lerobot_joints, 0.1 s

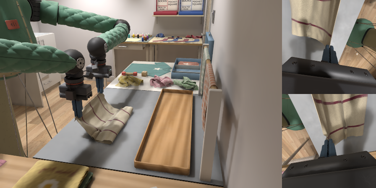R joints 91 68 -112 132 -105 74 -16, 538 -312 93, -1 1 -100, 99 -14 -1, 2. L joints 76 24 -93 119 -106 88 -2, 560 -78 101, -1 -1 -100, -99 12 1, 2. Torso joints 716. Base. Camera 875 -1063 494, -11 92 -38, 99 12 -1
{"right_j1.pos": 90.6, "right_j2.pos": 68.0, "right_j3.pos": -112.2, "right_j4.pos": 132.0, "right_j5.pos": -104.6, "right_j6.pos": 73.8, "right_j7.pos": -15.8, "right_grip.pos": 2, "left_j1.pos": 75.6, "left_j2.pos": 23.8, "left_j3.pos": -93.2, "left_j4.pos": 118.6, "left_j5.pos": -105.7, "left_j6.pos": 87.9, "left_j7.pos": -1.6, "left_grip.pos": 2, "t1.pos": 716.2, "forward.pos": 0.0, "left.pos": 0.0, "turn_left.pos": 0.0}

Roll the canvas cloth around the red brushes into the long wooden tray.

{"right_j1.pos": 91.6, "right_j2.pos": 67.7, "right_j3.pos": -111.1, "right_j4.pos": 130.6, "right_j5.pos": -102.0, "right_j6.pos": 75.0, "right_j7.pos": -17.5, "right_grip.pos": 0, "left_j1.pos": 76.8, "left_j2.pos": 23.4, "left_j3.pos": -92.1, "left_j4.pos": 116.8, "left_j5.pos": -103.4, "left_j6.pos": 88.8, "left_j7.pos": -3.1, "left_grip.pos": 0, "t1.pos": 716.2, "forward.pos": 0.0, "left.pos": 0.0, "turn_left.pos": 0.0}
